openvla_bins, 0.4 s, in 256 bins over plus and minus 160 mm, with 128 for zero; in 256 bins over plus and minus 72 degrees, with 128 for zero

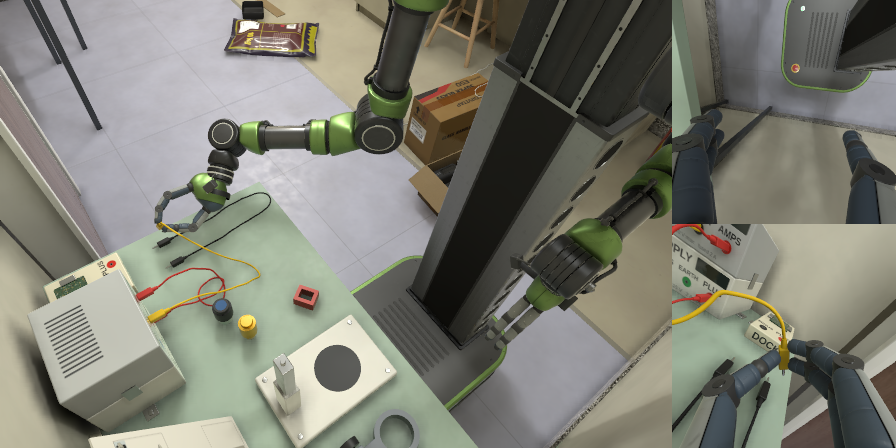R -368 -3 964, -73 60 -33, -56 -80 -21, 6, tips 0 -12 145, 12 12 146, -12 10 146. L 356 189 875, -20 67 72, 78 -33 53, 126, tips 0 75 145, 12 -74 147, -12 -74 147. Base. Camera 873, 4 -59 -81

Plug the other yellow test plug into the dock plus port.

94 144 109 93 158 124 0 128 128 128 128 128 128 128 128 128 128 128 128 128 128 128 255 128 128 128 128 128 128 128 128 128 128 128 128
